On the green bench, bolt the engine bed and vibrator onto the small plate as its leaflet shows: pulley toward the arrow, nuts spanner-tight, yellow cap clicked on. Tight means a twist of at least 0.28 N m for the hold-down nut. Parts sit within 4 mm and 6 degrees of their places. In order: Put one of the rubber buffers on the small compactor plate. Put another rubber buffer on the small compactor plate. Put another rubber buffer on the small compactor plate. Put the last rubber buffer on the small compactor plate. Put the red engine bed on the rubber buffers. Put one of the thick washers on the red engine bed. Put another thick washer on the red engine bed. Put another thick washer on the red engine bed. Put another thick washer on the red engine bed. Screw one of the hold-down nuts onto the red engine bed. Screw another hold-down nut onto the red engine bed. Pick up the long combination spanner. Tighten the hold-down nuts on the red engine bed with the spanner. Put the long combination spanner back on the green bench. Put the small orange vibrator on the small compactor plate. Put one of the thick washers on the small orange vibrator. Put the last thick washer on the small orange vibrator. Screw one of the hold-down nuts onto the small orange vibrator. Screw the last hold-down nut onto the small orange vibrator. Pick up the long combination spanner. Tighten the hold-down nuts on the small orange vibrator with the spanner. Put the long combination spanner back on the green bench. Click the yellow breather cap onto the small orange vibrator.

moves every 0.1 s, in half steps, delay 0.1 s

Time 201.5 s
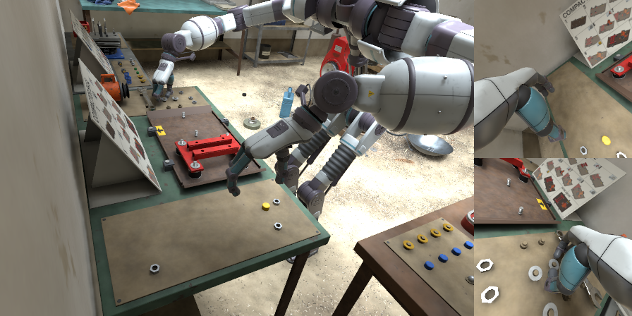C535 R433649567499600500463500407014t524533634i526582635m509554593e512574678 L524607385500600500593500537097t522500653i533383655m509384655e661535380

Rt500503500i501495501
Rt500504500i501495500
Rt500501499i500498499
Ri500498498m500500497
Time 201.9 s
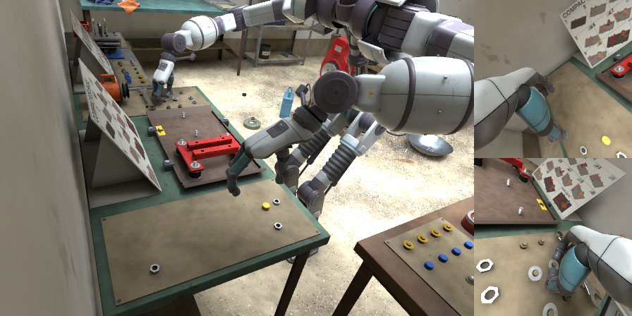C535 R433649566499600500463500407011t524534634i526578636m509554593e512574678 L524607385500600500593500537097t522500653i533383655m509384655e661535380

Rm500500496
R499502502
Rm500500496
hold
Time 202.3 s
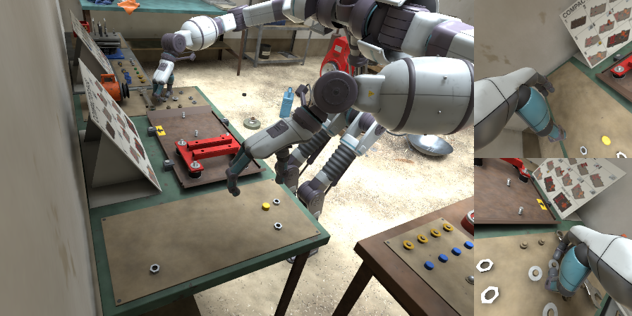C535 R433649567499600500463500407011t524534633i526578635m509554589e512574678 L524607385500600500593500537097t522500653i533383655m509384655e661535380

R500500500
R500494500
R500488500
R500484500
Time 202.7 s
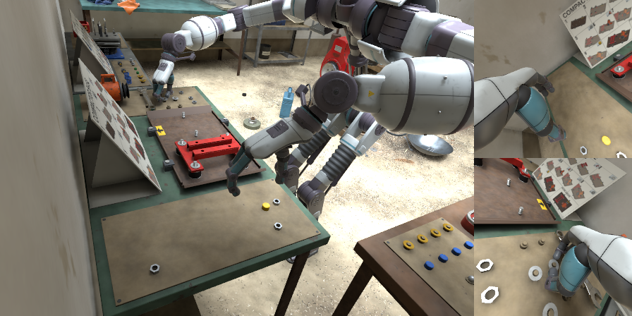C535 R433648567499600500463500407011t524534633i526578635m509554586e512574678 L524607385500600500593500537097t522500653i533383655m509384655e661535380

R500482500
R500478500
R500476500e496484503
R500474500e496484503
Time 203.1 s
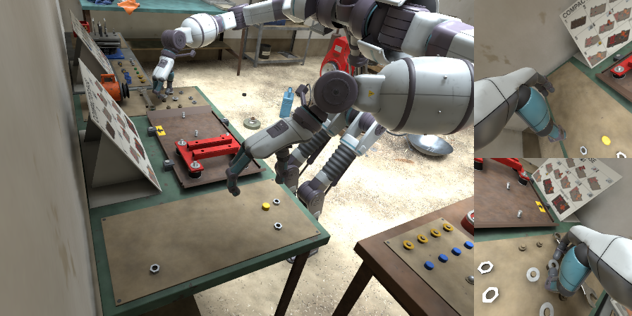C535 R433645567499600500463500407011t524534633i526578635m509554586e512572678 L524607385500600500593500537097t522500653i533383655m509384655e661535380

R502474497e496488503
R512480486500502500500
R525484473500506500500
R542486455500512500500
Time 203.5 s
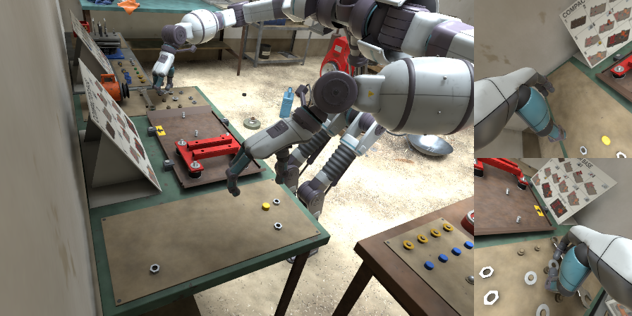C535 R434640566499600500462500407011t524534633i526578635m509554586e511570679 L524607385500600500593500537097t522500653i533383655m509384655e661535380

R558490438500516500500
R568492428500516500500
R571494423500518500500
R572494421500520500500
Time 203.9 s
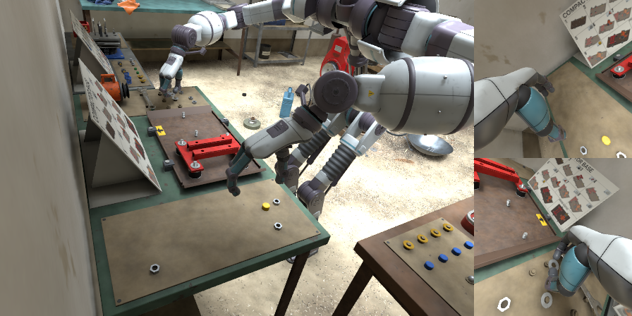C535 R446637553499600500453500412011t524534633i526578635m509554586e510573677 L524607385500600500593500537097t522500653i533383655m509384655e661535380

R573494419500520500500
R575494420500518500500
R575494420500518500500e489566441
R574494422500520500500e488568431
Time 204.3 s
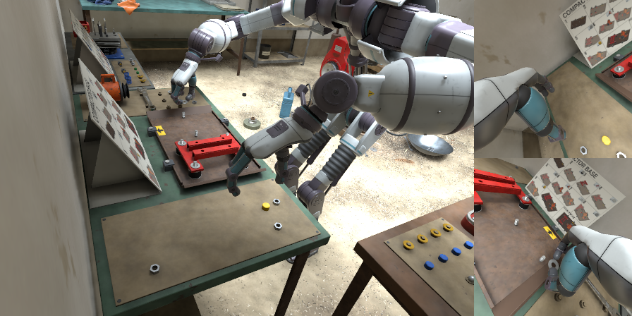C535 R461636536500600500440500420011t524534633i526578635m509554586e508586668 L524607385500600500593500537097t522500653i533383655m509384655e661535380

R572494421500520500500e488574420
R575494420500518500500e489578409
R575492420500518500500e491576401
R573492419502518501500e495574391
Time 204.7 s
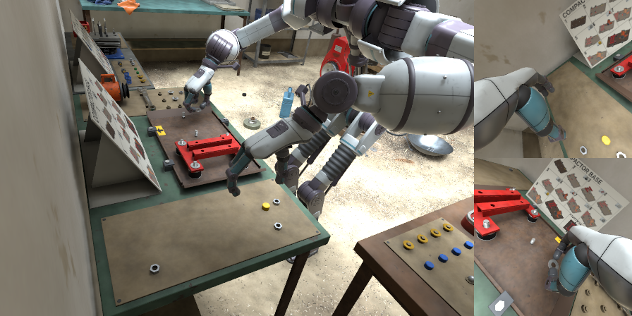C535 R477634519500600500429500430011t524534633i526578635m509554586e506602652 L524607385500600500593500537097t522500653i533383655m509384655e661535380

R572494421502518501500e500570383
R571496423502518501500e502564382
R568498428502518501500e507556387
R558498438502514501500e508542401
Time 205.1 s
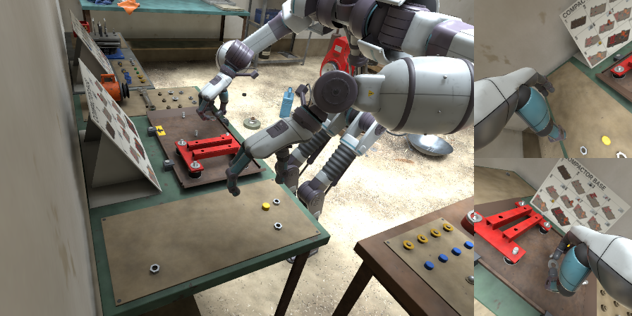C535 R492633502500600500420500440011t524534633i526578635m509554586e506617628 L524607385500600500593500537097t522500653i533383655m509384655e661535380

R546502450500510500500e510532421
R531508469500508500500e510522450
R516512484e508512474
R506508494e506504490
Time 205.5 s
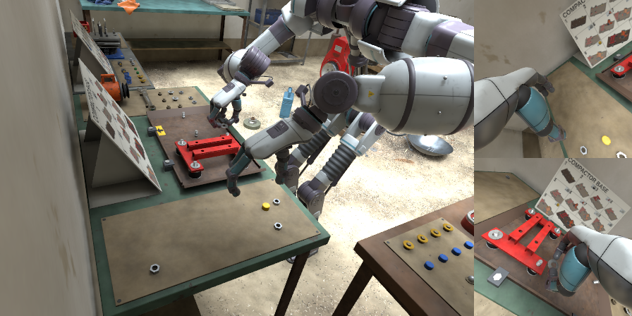C535 R502633492500600500415500448011t524534633i526578635m509554586e508624611 L524607385500600500593500537097t522500653i533383655m509384655e661535380

Re504500497
hold
R500502500
hold
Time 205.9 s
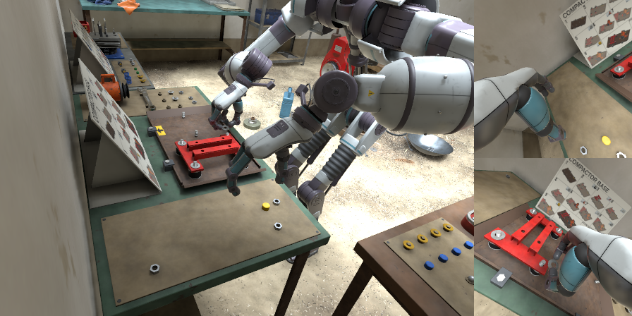C535 R503634491499600500414500448011t524534633i526578635m509554586e509625610 L524607385500600500593500537097t522500653i533383655m509384655e661535380

R502500497
R505498491
R506498490
R506498490501502498500
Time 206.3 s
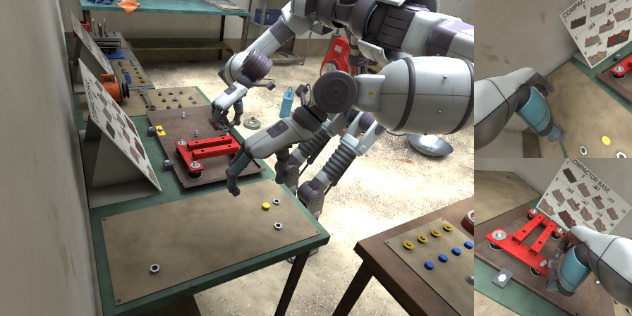C535 R504634490500600500414500448011t524534633i526578635m509554586e509625609 L524607385500600500593500537097t522500653i533383655m509384655e661535380

R506498490
R506500490500500500500
R505502491
R505502491
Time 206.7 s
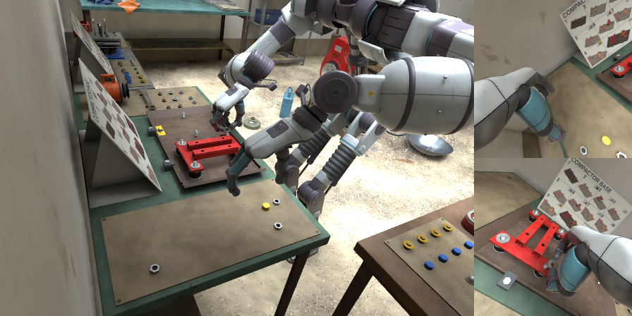C535 R505634488500600500414500449011t524534633i526578635m509554586e509626606 L524607385500600500593500537097t522500653i533383655m509384655e661535380

R505502491
R504504493
R502504497
R501506498
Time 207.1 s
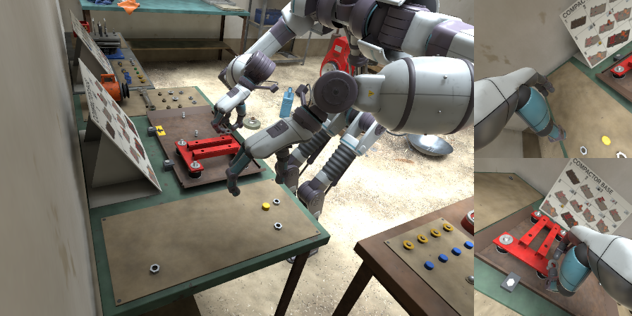C535 R506634486500600500414500449011t524534633i526578635m509554586e510627604 L524607385500600500593500537097t522500653i533383655m509384655e661535380

R500506500
R500508500
R500508500
R500510500
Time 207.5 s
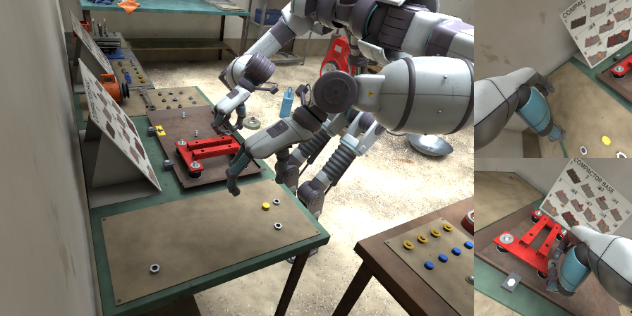C535 R506636486500600500414500449011t524534633i526578635m509554586e510627604 L524607385500600500593500537097t522500653i533383655m509384655e661535380

R500510500
R500510500
R500510500
R500510500
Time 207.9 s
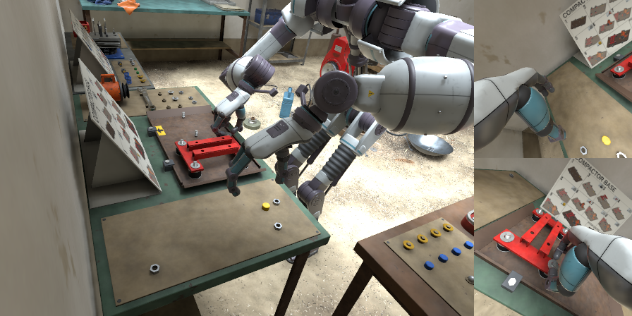C535 R506638485500600500414500449011t524534633i526578635m509554586e511627605 L524607385500600500593500537097t522500653i533383655m509384655e661535380

R500510500
R500508500e497496505
R500506500
R500500500
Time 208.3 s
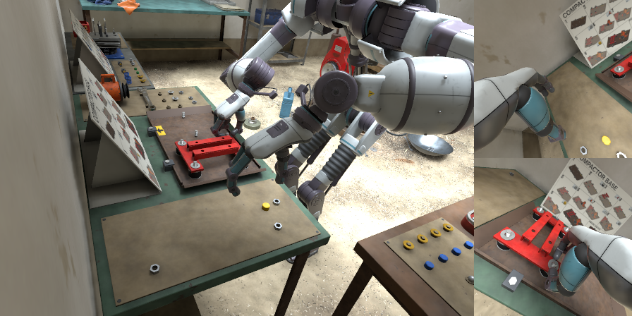C535 R506640485500600500414500449011t524534634i526578635m509554586e511627606 L524607385500600500593500537097t522500653i533383655m509384655e661535380

hold
hold
hold
hold
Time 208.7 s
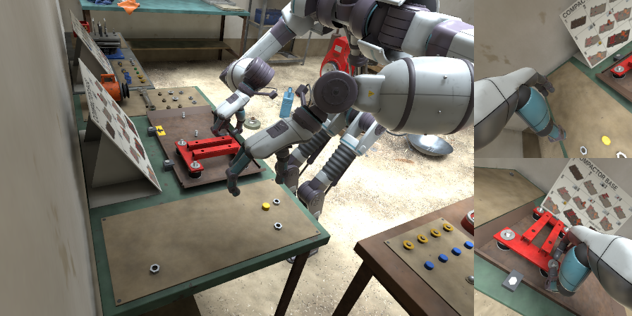C535 R506640485500600500414500449011t524534634i526578635m509554586e511627606 L524607385500600500593500537097t522500653i533383655m509384655e661534380

hold
Ri500499500m500500499e505506498
Rt500501500m500500499
Rt500499500i500501500m500500501
Rm500500501
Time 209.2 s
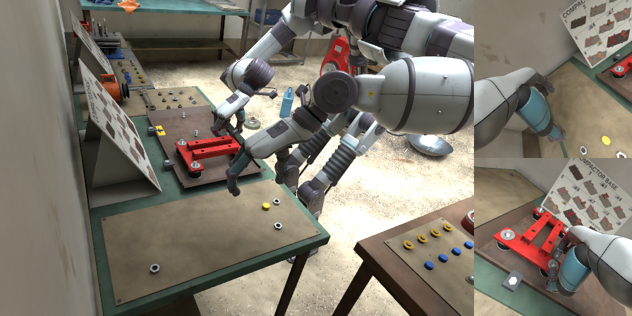C535 R506640485500600500414500449011t524534634i526578635m509554586e512628606 L524607385500600500593500537097t522500653i533383655m509384655e661535380

Rt500498500i500502500
Rt500498500
Rt500496500i499505500
Rt500493501i498511500m500500502
Rt500496500i498512500m500500504
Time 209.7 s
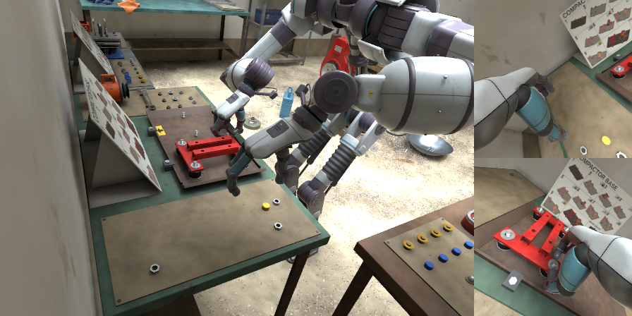C535 R506640485500600500414500449015t524531634i526580635m509554587e512628606 L524607385500600500593500537097t522500653i533383655m509384655e661535380

Rt500499500i499508500m500500505
Rt500501499i500501500
Ri500497500m500500502
hold
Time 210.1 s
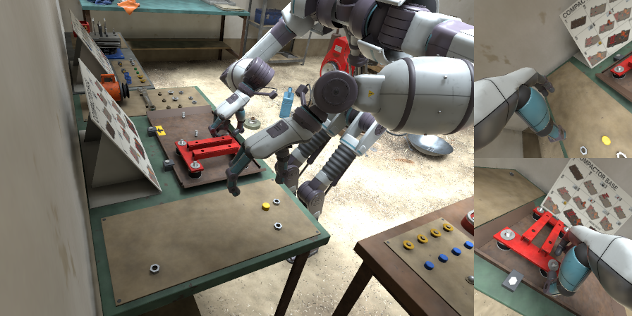C535 R506640485500600500414500449024t524528634i525591635m509554591e512628606 L524607385500600500593500537097t522500653i533383655m509384655e661535380

Rm500500501
hold
hold
Lt500502500i498498500m499511498
Lt500506500i494493500m498534487
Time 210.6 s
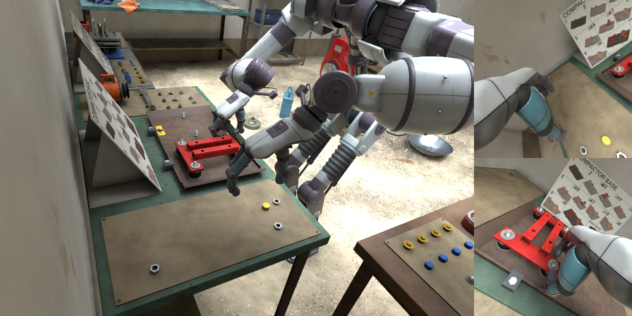C535 R506640485500600500414500449023t524528633i525588635m509554593e512628606 L524607385500600500593500537096t522500653i533383655m509384654e661535380

Lt500511499i492489499m499555461
Lt500511498i492490498m500548445
Lt500507499i494495498m502526455
hold
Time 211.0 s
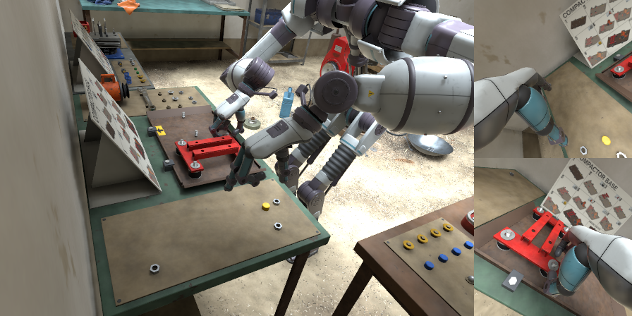C535 R506640485500600500414500449023t524528633i525588635m509554593e512628606 L524607385500600500593500537084t522512652i524371653m508443607e661535380

Lm500501493
Lm500500497
hold
R499492502 L497496498t500498501i499510502
R499474502 L489488491t500494501i499514502
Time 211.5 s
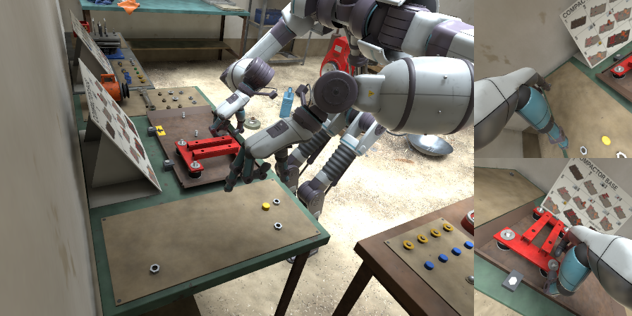C535 R506640485500600500414500449023t524528633i525588635m509554593e512628606 L524607385500600500593500537085t522514652i522371652m508445593e661535380

R492458509 L474488481500502500500t500491501i500515501
R477452528 L454508467500506500500t500489501i500512500
R459454548 L438530458500510500500t500489500i500510500
R443464564e473464568 L429542451500512500500t500493499i500510496
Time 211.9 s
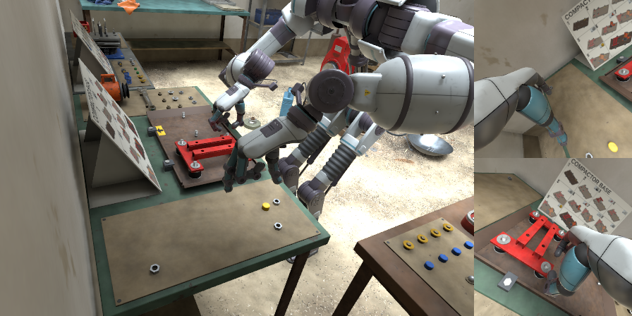C535 R504632488500600500414500449023t524528633i525588635m509554593e509626606 L519606381500600500594500535068t522505654i522388654m508445593e656534379

R435474574 L426544449499512502500t500496499i501511491
R435478578 L427546450499512502500t500495500i502510486e420508492
R437480579 L428546448499512502500t500491500i503509485e421506494
R437480579500498500500 L427546445499512502500t500491498i502509490e419512498
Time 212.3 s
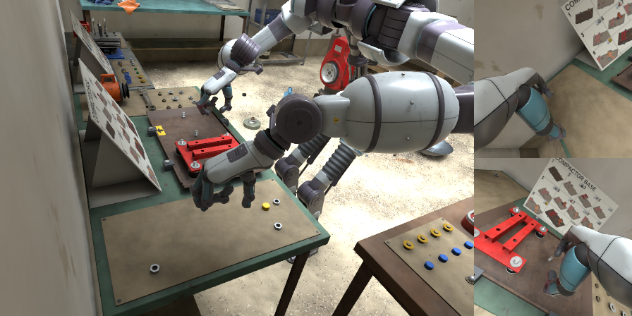C535 R491625504500600500414500449023t524528633i525588635m509554593e505618623 L503616370501600501597499526052t522496654i523403645m508445593e639536376

R435482578 L427550447499512502500t500490492i502509495e417520501
R433480577 L427548447497512501500t501489485i500503499e410524505
R435482578 L428548448497512501500t502489482i500503500e410530509
R435482578 L431546452499510502500t501490487i500503500e414536514
